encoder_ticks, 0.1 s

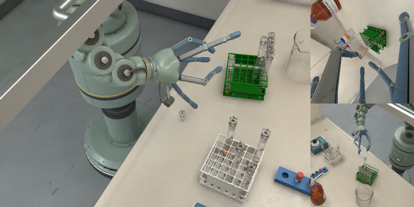R joints 67 12 -12 24 -103 -34 -43, 486 -108 178, 54 77 -34, -79 60 11, 43, tips 0 -28 192, 138 -45 165, 16 22 191, -16 22 192, -138 -45 166. Torso joints 101. Camera 728 -779 894, -35 52 -78, 88 48 -7
2814,2185,1911,2316,881,1665,1554,43,0,-28,192,138,-45,165,16,22,191,-16,22,192,-138,-45,166,101

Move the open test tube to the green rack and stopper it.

2835,2184,1912,2310,869,1658,1593,43,0,-28,191,138,-44,166,16,23,191,-16,22,191,-138,-45,165,101
